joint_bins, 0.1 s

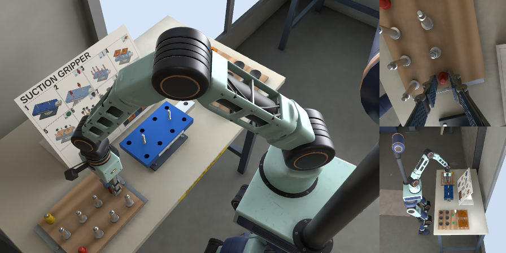R joints -35 42 -10 105 13 34 -65, 466 220 850, 0 0 -100, 99 -15 0, 28. Torso joints 383. Base. Camera 43 483 1794, 29 -50 -82, -86 -51 0

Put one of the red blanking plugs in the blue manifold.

128 128 128 128 128 128 128 0 128 128 128 128
